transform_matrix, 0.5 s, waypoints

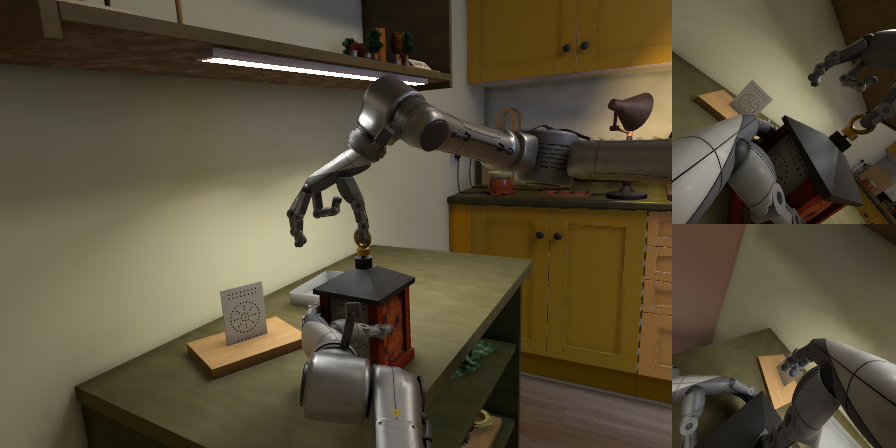R 703 26 239, 0 0 -100, 88 47 0, 89, tips 10 -2 134, 25 103 136, 6 104 135, -11 43 71. L 664 21 101, 6 -99 -13, -100 -6 0, 104, tips 9 8 132, 25 -118 130, 7 -115 134, -11 -116 131. Base. Camera 205 597 409, 64 -75 -19, -77 -64 -6
right matrix: -0.468 0.884 0.003 0.703 0.884 0.468 -0.004 0.026 -0.005 0.001 -1.000 0.239; gripper: 0.089; thumb: 0.010 -0.002 0.134; index: 0.025 0.103 0.136; middle: 0.006 0.104 0.135; ring: -0.011 0.043 0.071
left matrix: 0.003 -0.998 0.055 0.664 -0.132 -0.055 -0.990 0.021 0.991 -0.004 -0.132 0.101; gripper: 0.104; thumb: 0.009 0.008 0.132; index: 0.025 -0.118 0.130; middle: 0.007 -0.115 0.134; ring: -0.011 -0.116 0.131
base: 0.000 0.000 0.000

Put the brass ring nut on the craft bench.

right matrix: -0.467 0.884 0.000 0.714 0.884 0.467 -0.003 -0.004 -0.003 -0.001 -1.000 0.239; index: 0.025 0.103 0.135; ring: -0.011 0.043 0.072
left matrix: 0.003 -0.998 0.055 0.664 -0.133 -0.055 -0.990 0.021 0.991 -0.004 -0.133 0.102; gripper: 0.093; thumb: 0.005 -0.004 0.133; index: 0.025 -0.109 0.134; middle: 0.006 -0.110 0.134; ring: -0.011 -0.108 0.133
